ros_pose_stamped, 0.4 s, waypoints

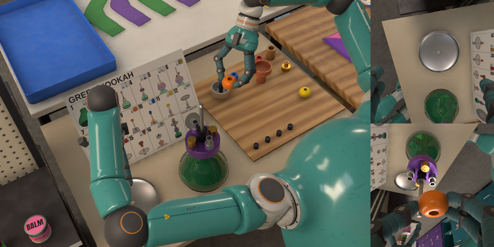R 409 46 373, -15 50 -85, -96 -28 1, 34, tips 0 -26 145, 12 26 146, -12 24 146. L 453 404 273, 1 0 -100, 93 -36 0, 126, tips 0 75 145, 12 -74 147, -12 -74 147. Base. Camera -228 661 1231, 53 -37 -76, -63 -78 -5
right_pose: {position: {x: 0.4089, y: 0.0463, z: 0.3728}, orientation: {x: -0.770, y: 0.578, z: 0.218, w: 0.160}}
right_gripper: {position: 0.0340}
right_thumb: {thumb_x: 0.0000, thumb_y: -0.0257, thumb_z: 0.1452}
right_index: {index_x: 0.0115, index_y: 0.0264, index_z: 0.1463}
right_middle: {middle_x: -0.0115, middle_y: 0.0245, middle_z: 0.1464}
left_pose: {position: {x: 0.4528, y: 0.4043, z: 0.2735}, orientation: {x: 0.824, y: 0.567, z: 0.003, w: 0.000}}
left_gripper: {position: 0.1261}
left_thumb: {thumb_x: 0.0000, thumb_y: 0.0751, thumb_z: 0.1454}
left_index: {index_x: 0.0115, index_y: -0.0740, index_z: 0.1466}
left_middle: {middle_x: -0.0115, middle_y: -0.0740, middle_z: 0.1466}
base: {forward: 0.0000, left: 0.0000, turn_left: 0.000}

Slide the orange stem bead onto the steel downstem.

right_pose: {position: {x: 0.4154, y: 0.1436, z: 0.3796}, orientation: {x: -0.745, y: 0.609, z: 0.209, w: 0.172}}
right_gripper: {position: 0.0190}
right_thumb: {thumb_x: 0.0000, thumb_y: -0.0157, thumb_z: 0.1424}
right_index: {index_x: 0.0115, index_y: 0.0178, index_z: 0.1444}
right_middle: {middle_x: -0.0115, middle_y: 0.0166, middle_z: 0.1446}
left_pose: {position: {x: 0.4527, y: 0.4043, z: 0.2735}, orientation: {x: 0.824, y: 0.567, z: 0.003, w: 0.001}}
base: {forward: 0.0000, left: 0.0001, turn_left: 0.000}
